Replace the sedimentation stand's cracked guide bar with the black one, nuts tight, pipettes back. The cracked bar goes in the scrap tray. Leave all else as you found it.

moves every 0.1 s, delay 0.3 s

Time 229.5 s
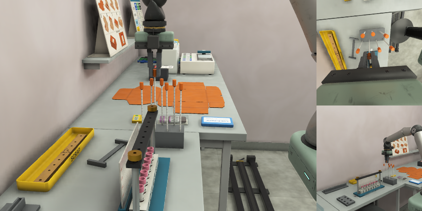C517 R495546493500600500600500490011e583468477

R498462468499500500500
R498464466
R498471463499500500500
R497479458
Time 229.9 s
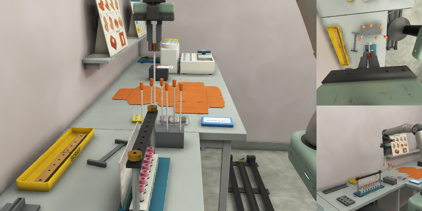C517 R495527483500600500600500490011e585466473

R496488455
R495496452
R495500450
R495501449
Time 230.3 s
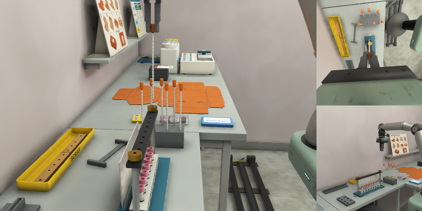C517 R494516466500600499600500490011e584467469

R495501450
R496500450
R496500449
R495500450
